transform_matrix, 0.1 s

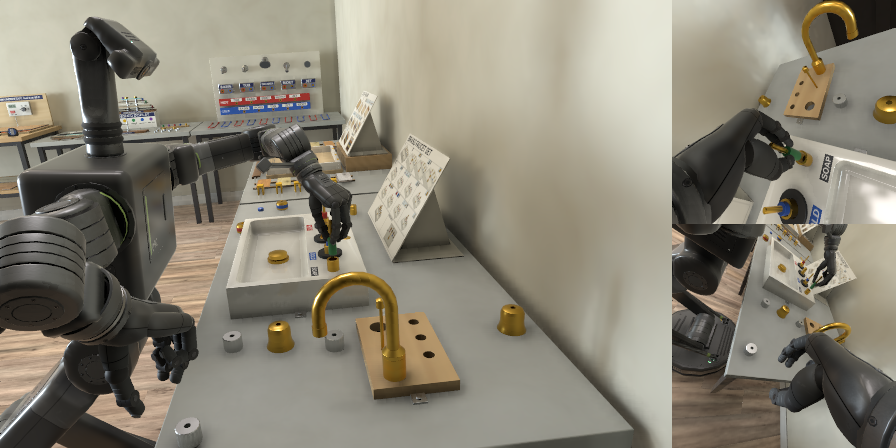R 177 -423 178, 1 1 -100, 39 92 1, 42, tips 15 18 124, 24 76 125, 6 76 125, -10 40 66, -22 39 60. L 421 69 153, 3 -3 -100, -70 71 -5, 9, tips 14 -33 124, 23 -58 125, 5 -57 125, -10 -43 56, -22 -42 51. Base. Camera 361 -895 519, 7 94 -33, 99 -10 -6
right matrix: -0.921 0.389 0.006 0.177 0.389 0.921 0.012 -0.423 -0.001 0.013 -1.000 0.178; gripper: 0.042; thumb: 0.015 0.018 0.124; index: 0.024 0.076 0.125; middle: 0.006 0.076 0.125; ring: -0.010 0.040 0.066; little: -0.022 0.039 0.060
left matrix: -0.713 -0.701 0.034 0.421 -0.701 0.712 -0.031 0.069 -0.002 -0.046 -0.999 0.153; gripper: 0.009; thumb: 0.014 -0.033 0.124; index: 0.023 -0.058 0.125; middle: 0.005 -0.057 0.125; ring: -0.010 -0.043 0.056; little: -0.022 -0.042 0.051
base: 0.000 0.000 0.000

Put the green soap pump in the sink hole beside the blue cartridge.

right matrix: -0.921 0.389 0.007 0.177 0.389 0.921 0.010 -0.423 -0.002 0.012 -1.000 0.178; thumb: 0.015 0.019 0.124; index: 0.023 0.075 0.125; little: -0.021 0.039 0.060
left matrix: -0.713 -0.701 0.025 0.421 -0.701 0.713 -0.013 0.068 -0.009 -0.027 -1.000 0.148; gripper: 0.000; thumb: 0.016 -0.050 0.119; index: 0.023 -0.049 0.122; middle: 0.005 -0.048 0.121; little: -0.021 -0.041 0.051
